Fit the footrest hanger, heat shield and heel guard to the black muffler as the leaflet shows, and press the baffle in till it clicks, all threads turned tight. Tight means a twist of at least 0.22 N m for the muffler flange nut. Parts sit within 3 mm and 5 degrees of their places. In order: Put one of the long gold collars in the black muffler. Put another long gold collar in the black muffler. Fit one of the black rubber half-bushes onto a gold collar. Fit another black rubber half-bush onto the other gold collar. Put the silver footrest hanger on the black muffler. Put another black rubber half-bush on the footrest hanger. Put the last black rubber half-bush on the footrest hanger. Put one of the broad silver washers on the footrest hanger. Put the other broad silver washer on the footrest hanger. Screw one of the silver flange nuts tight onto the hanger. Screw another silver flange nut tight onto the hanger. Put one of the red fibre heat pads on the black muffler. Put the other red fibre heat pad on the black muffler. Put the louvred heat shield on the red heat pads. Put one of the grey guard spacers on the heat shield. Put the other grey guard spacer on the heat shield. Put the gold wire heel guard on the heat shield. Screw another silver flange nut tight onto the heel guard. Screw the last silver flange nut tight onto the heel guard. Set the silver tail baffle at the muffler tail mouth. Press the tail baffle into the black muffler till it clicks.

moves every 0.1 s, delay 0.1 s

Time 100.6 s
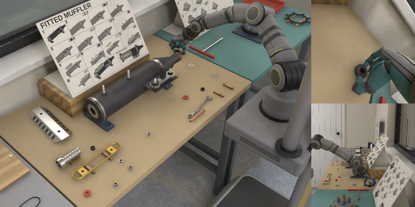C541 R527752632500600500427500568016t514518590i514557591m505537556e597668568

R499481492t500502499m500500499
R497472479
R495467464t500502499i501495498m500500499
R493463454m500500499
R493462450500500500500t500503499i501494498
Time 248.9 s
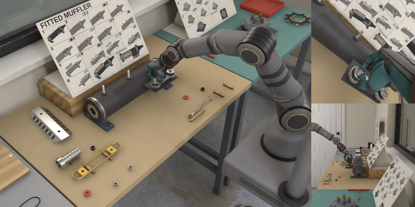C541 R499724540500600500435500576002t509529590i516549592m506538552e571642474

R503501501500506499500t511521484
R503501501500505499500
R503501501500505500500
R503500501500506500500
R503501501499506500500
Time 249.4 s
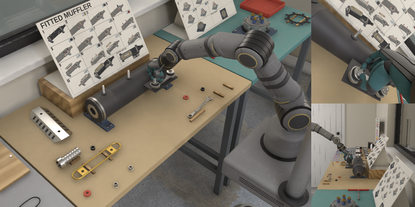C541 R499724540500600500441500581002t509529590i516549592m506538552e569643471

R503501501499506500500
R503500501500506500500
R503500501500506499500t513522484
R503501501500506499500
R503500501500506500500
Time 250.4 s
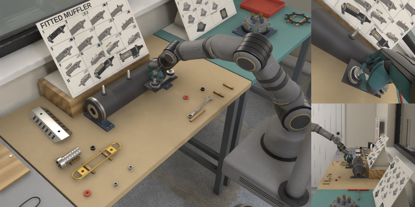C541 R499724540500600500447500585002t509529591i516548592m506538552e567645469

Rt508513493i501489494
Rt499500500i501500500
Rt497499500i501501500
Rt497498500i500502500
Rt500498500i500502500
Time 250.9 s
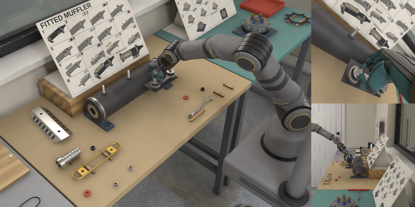C541 R500724540500600500447500585004t509527591i516549592m506538552e567645469

Rt500497500i500503500
Rt502496500i499505500m500499504
Rt504497500m500499505
Rt504499500m500500505
Rt503500500m500500505
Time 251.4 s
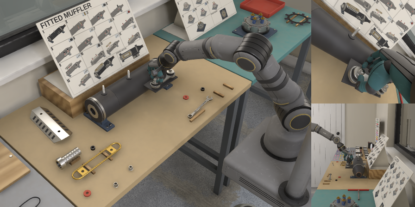C541 R500724540500600500447500585010t512523591i515555592m506537556e567645469

Rm500500505
Rm500499504
R501491500t501499499i500502499
R501476500
R501465500t500495500i499505500
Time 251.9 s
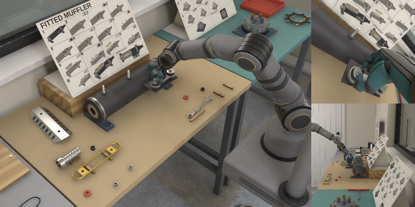C541 R500722540500600500447500585011t514523590i515556592m506536562e567644469

R500463501t500493501i499506500
R500472501
R500484501t499497500
hold
hold
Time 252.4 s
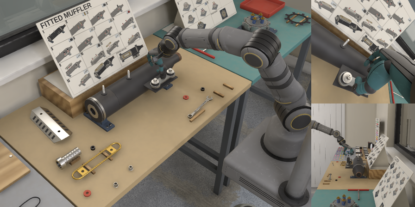C541 R500710540500600500447500585020t514516591i514562591m506536562e572641468

hold
hold
B502506500
B506515500
B511526500
B516536500
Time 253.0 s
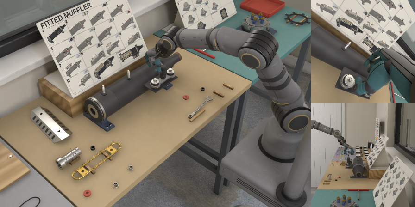C541 R496709538500600500447500585021t513516591i514562591m506536562e569641467

B519544500
B521551500
R500500500 B523556500
B525559500
B526560500
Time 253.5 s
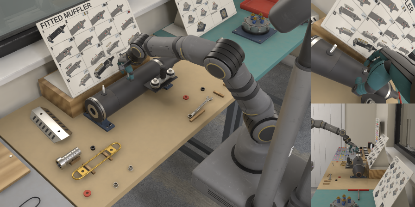C541 R469710526500600500447500585021t513516591i514562591m506536562e545641456

B525560500
B524557500
B522551500
B519544500
B515536500
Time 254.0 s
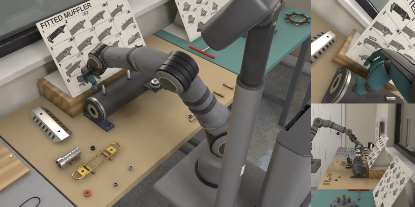C541 R439710513500600500447500585021t513516591i514562591m506536562e514641442

B511526500
B506516500
hold
hold
hold
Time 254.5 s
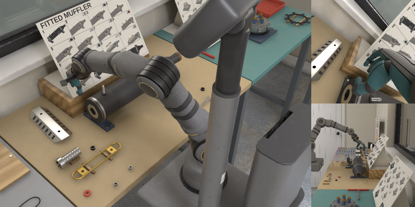C541 R430710508500600500447500585021t513516591i514562591m506536562e502641437

hold
R516500509
R535499519500501500500
R550499527
R554499529500502500500
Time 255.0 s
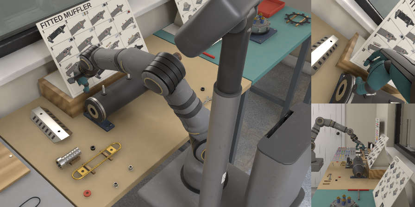C541 R437710512500600500448500585021t513516591i514562591m506536562e505639438

R555500530
R556500530
R556500530500501500500
R556499531500502500500
R556499530
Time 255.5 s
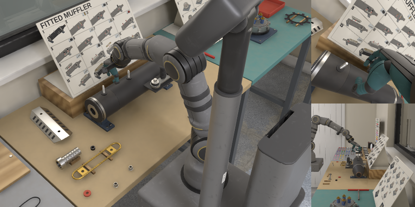C541 R462710525500600500449500586021t513516591i514562591m506536562e518634443

R556500530
R556500530500501499500
R556500531500502499500
R556500530
R556500530500502500500
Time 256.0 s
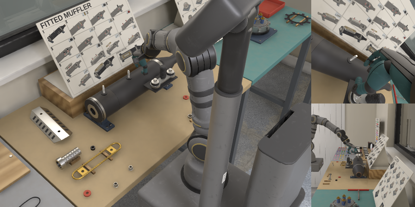C541 R488709539500600500451500587021t513516591i514562591m506536562e525633448

R557500527
R558500524
R560500517500501500500
R560502510
R557512503500502499500
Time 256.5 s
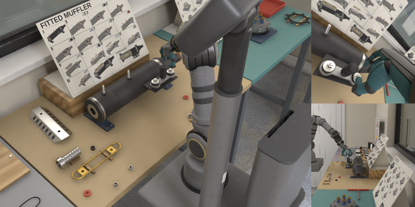C541 R514710549500600500453500588021t513516591i514562591m506536562e528634454

R549526498
R534542497e499507519
R520553498e495511525
R509559499
R503559499
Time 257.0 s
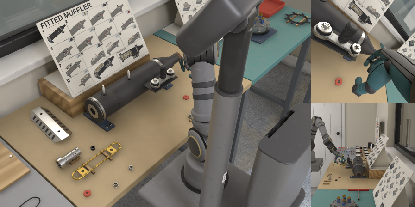C541 R531725548500600500454500589021t513516591i514563591m506536562e529636461

R501550499
R500539499
R500522500
hold
hold
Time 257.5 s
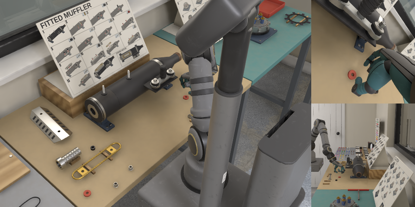C541 R532744548500600500454500589021t513516591i514563591m506536562e529643472

R500500500
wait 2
R499510501
R499520501
R499525501
R499522501
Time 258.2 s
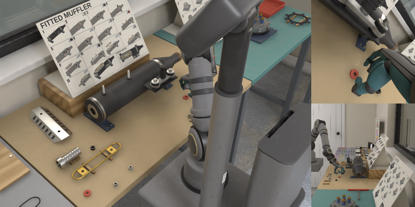C541 R532747548500600500454500589021t513516591i514563591m506536562e529644474

R500514501
hold
hold
Rt501503500i500498501
Rt501505500i500495501
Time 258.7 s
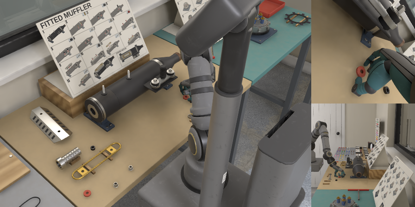C541 R532753548500600500454500589020t513516591i514562591m506536562e529647478

hold
Ri501495500
Rt500502500i500495500
Ri500495500
Rt500502500i500495501
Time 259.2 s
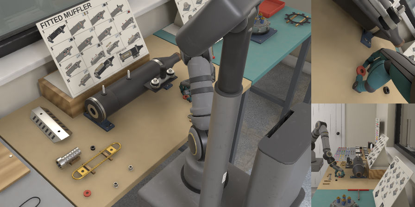C541 R532753548500600500454500589012t514522591i514556591m506536562e529647478

Rt500500499i500499499
Rt500502498i500498498m500500498
Rt501505498i501496498m500500497
hold
Rt501505499i501494499m500500497
Rm500500497
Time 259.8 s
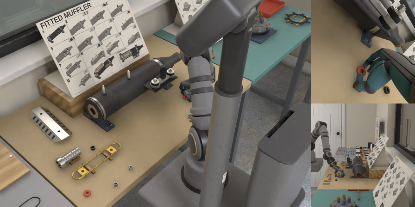C541 R532753548500600500454500589010t514523590i515554591m506536560e529647478

Rt500505498i501493498
Rm500500497
hold
R500499500
R499491500m500500498
R498479500
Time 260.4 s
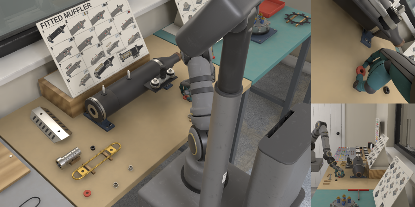C541 R532753548500600500454500589010t514523590i515554591m506537555e529647478

R494461500
R490447500500499501500m500501499
R488439500
R487437499500499500500
R485436499500499500500
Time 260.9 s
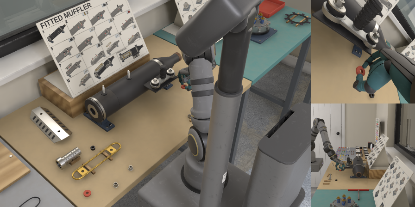C541 R529735548500600500454500589010t514523590i515554592m506537553e529640467

R481438499500498500500
R471447499499497500500
R460459499499497500500
R448477498499496500500t500504499i501494497
R440493497500495500500t500503499i501495497
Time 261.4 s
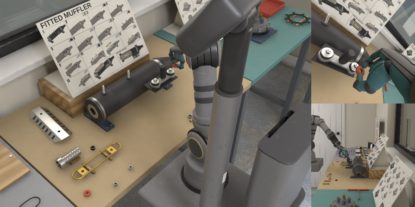C541 R518710548500600500451500587010t514523590i515554592m506538553e530634454

R436505497500494500500t500501499i500497498m500500501
R435510497500494500500t500501499m500500502
R436511496500494500500e474508506
R439511496500495500500m500500502
R448509497500496501500
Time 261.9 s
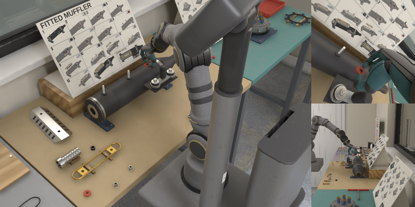C541 R490710546500600500443501582010t514523590i515554591m506537554e522636455

R460507498500497501500
R477504499
hold
R498500500
hold
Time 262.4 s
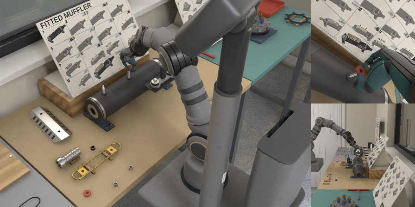C541 R474713545500600500440500580010t514523590i515554591m506538556e515639457

hold
R501500501
R502501502501499500500
R502503502
R501505501
R500506500
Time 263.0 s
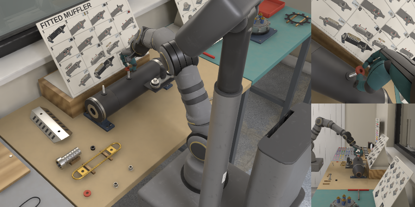C541 R474714546500600501439499579010t514523590i515554591m506538556e515639457

R500507500
R501507501
R501507501i501496499
R500507501t500501500
R499507500
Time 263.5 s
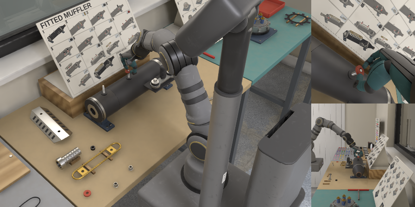C541 R475717546500600501439499579010t515523590i515553591m506538556e515639458

R499507500
R499507500
R500507500t500502499i500497498
R500507500i500496498
R500507500i500497498m500500499
